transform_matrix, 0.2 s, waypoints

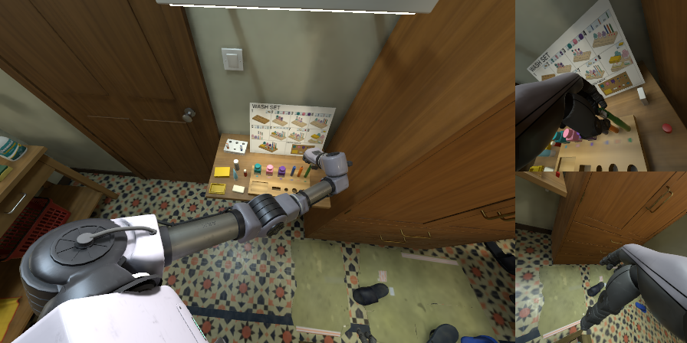R 270 -330 83, 0 0 -100, 100 0 0, 96, tips 15 -12 123, 26 105 124, 5 106 125, -16 106 122, -40 102 103. L 699 177 170, 4 5 -100, -55 -83 -6, 18, tips 14 -30 124, 22 -66 125, 5 -60 124, -12 -41 58, -28 -39 53. Base. Head 45 60. Camera 207 47 856, 35 36 -87, 71 -70 0
right matrix: 0.001 1.000 0.000 0.270 1.000 -0.001 0.001 -0.330 0.001 0.000 -1.000 0.083; gripper: 0.096; thumb: 0.015 -0.012 0.123; index: 0.026 0.105 0.124; middle: 0.005 0.106 0.125; ring: -0.016 0.106 0.122; little: -0.040 0.102 0.103
left matrix: 0.834 -0.550 0.040 0.699 -0.551 -0.833 0.048 0.177 0.006 -0.062 -0.998 0.170; gripper: 0.018; thumb: 0.014 -0.030 0.124; index: 0.022 -0.066 0.125; middle: 0.005 -0.060 0.124; ring: -0.012 -0.041 0.058; little: -0.028 -0.039 0.053
base: 0.000 0.000 0.000
head: 0.790 1.045

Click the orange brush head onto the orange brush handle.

right matrix: 0.000 1.000 0.000 0.270 1.000 0.000 0.001 -0.330 0.001 0.000 -1.000 0.083
left matrix: 0.834 -0.550 0.040 0.699 -0.552 -0.833 0.048 0.177 0.007 -0.063 -0.998 0.171; gripper: 0.024; thumb: 0.015 -0.028 0.125; middle: 0.005 -0.065 0.124; ring: -0.012 -0.040 0.065; little: -0.027 -0.038 0.058
